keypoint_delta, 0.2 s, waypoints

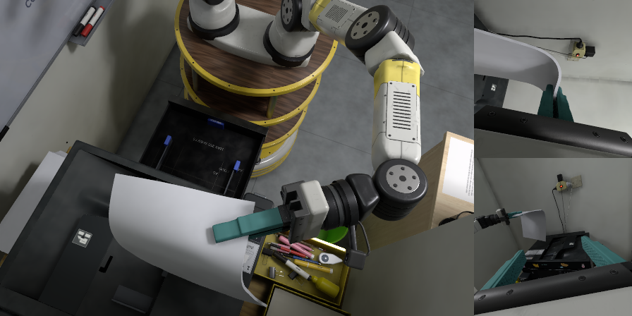R -204 571 664, 0 12 -99, -100 4 0, 110. L 9 532 98, -97 7 -25, -11 -98 15, 4. Camera 1204, 5 93 37, 100 -6 0

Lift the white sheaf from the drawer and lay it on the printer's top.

R500500500500500500500500500 L500500500500503499499494500
